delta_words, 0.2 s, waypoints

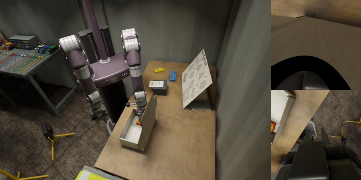R -316 779 573, -7 100 -4, -89 -8 -45, 34. L -55 860 646, 0 100 1, -36 1 -93, 62. Base. Camera 928, -9 67 73, 99 13 0

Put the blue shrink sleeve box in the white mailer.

R right 0 tipaway 0 L up 38 away 12 tipaway 0 B500501500
